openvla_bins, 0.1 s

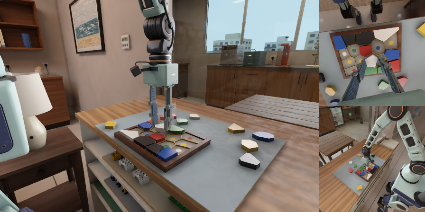R 5 49 538, 2 96 28, -76 -17 63, 43. Base. Camera 271, -2 -96 -29

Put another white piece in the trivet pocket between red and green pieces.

128 130 128 128 128 128 60 128 128 128
